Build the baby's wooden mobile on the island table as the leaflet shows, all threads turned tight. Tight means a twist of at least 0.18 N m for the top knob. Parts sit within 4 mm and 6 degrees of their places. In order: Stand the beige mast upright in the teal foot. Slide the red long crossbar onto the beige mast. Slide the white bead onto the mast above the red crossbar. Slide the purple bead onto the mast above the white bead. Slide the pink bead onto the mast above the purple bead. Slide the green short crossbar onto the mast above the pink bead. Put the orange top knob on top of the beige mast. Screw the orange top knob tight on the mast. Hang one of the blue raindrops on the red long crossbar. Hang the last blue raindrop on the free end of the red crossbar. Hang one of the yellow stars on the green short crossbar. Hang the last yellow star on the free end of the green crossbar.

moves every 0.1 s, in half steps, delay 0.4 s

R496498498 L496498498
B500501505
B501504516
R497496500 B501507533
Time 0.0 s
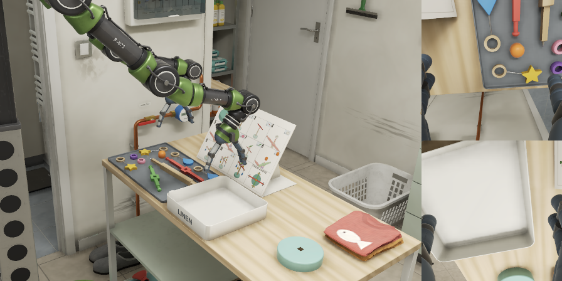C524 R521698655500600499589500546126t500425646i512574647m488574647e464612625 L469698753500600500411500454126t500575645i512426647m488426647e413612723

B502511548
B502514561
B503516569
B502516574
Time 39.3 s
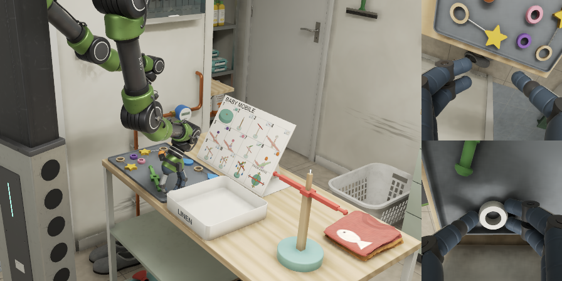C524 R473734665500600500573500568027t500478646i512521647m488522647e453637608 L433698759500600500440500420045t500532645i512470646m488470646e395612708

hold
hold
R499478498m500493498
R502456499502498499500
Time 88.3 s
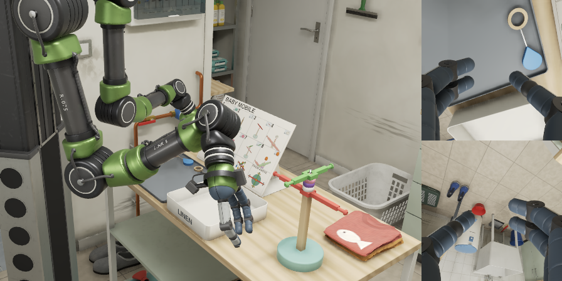C524 R521645468533593481532509594038t500472645i512527647m488527646e435637515 L485704705498600499599502516040t500529645i512472647m488472647e430639625

L414552623502474499500
L420550608502476499500
L437544582503480500500
L455538553503486500500
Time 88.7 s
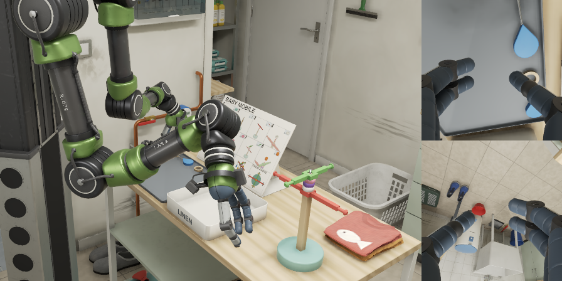C524 R521645468533593481532509594038t500472645i512527647m488527646e435637515 L468715730500600499594501534040t500529645i512472647m488472647e435638643

L477524526
hold
hold
hold
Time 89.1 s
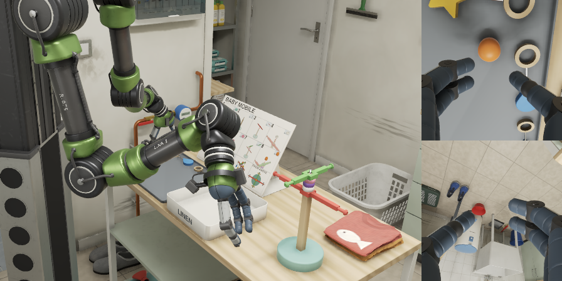C524 R521645468533593480532509594038t500472645i512527647m488527646e435637515 L457724746500600499589500545040t500529645i512472647m488472647e435634659

hold
L497498500
hold
L497506500
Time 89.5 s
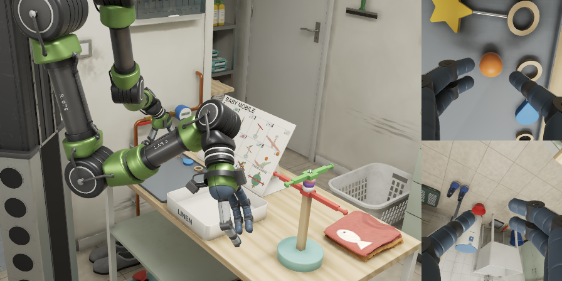C524 R521645468533593480532509594038t500472645i512527647m488527646e436637515 L455725747500600500589500546040t500529645i512472647m488472647e434634661

L500522500
L500534500
L499540498
L498534497
hold
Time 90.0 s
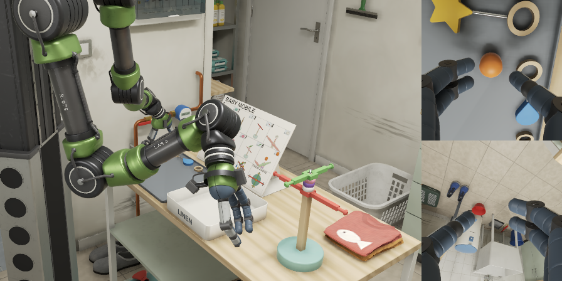C524 R521645468533593480532509594038t500472645i512527647m488527646e436637515 L455726747500600500589500546040t500529645i512472647m488472647e434634662

hold
L499500498
Lt500492500i500509500m500509500
Lt500488500i500513500m500512500
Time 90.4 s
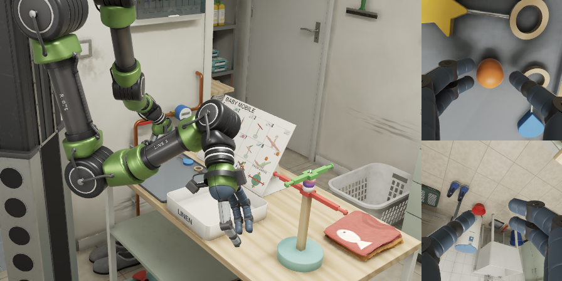C524 R521645468532593480532509594038t500472645i512527647m488527646e436637515 L456732747500600500589500546040t500529645i512472647m488472647e435632665

Lt500488500m500512499
Lt500498499i500503499m500502499
Lt500496498i500503498m500503498
Lt500492496i500506496m500506497
Li500506497
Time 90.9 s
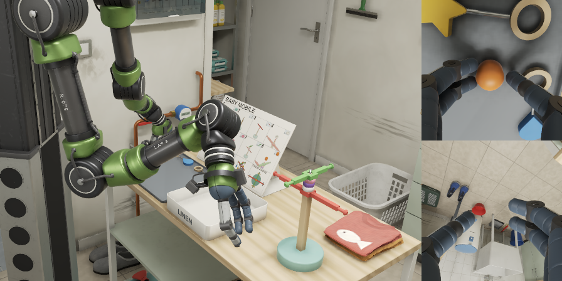C524 R521645468532593480532509594038t500472645i512527647m488527646e436637515 L456733747500600500589500546027t500523645i512479647m488478647e435632666

Lt500492497i500507498m500507498
Lt500492498
hold
hold
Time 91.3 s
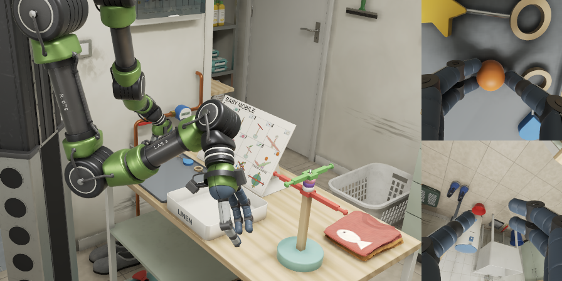C524 R521645468532593480532509594038t500472645i512527647m488527646e436637515 L456733747500600500589500546025t500522645i512480647m488480646e435632666

hold
hold
hold
L498498497
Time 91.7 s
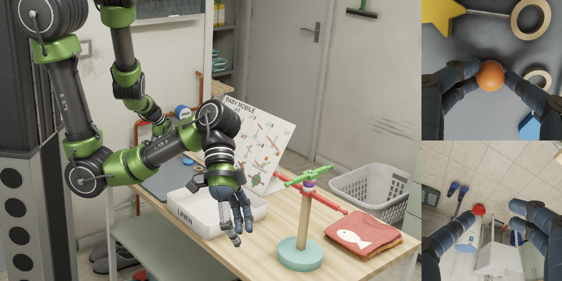C524 R521645468532593480532509594038t500472645i512527647m488527646e436637515 L456733747500600500589500546024t500521645i512480647m488480646e435632666

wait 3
L499476498
L502456496500502500500
L519438472498506501500
L540434444498512501500
L565436408497518502500
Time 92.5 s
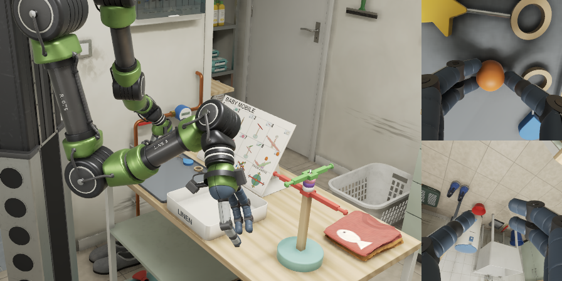C524 R521645468532593480532509594038t500472645i512527647m488527646e436637515 L456733747500600500589500546024t500521645i512480647m488480646e435632665

L582440390497522502500
L591442376497524502500
L593444372496526501500
L593444372496524501500
